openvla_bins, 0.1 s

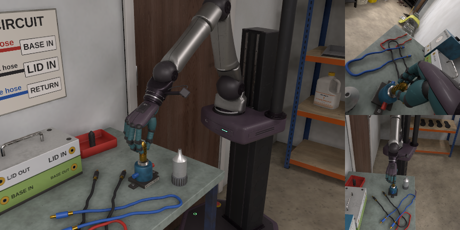R -87 98 1005, -1 95 32, -64 24 -73, 14, tips 15 33 124, 21 63 126, 3 62 125, -13 57 121, -28 59 109. Base. Camera 582, 0 -93 -37

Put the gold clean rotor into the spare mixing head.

128 128 128 128 128 128 0 128 127 129 128 127 127 128 128 128 128 128 128 128 128 128 128 128 128
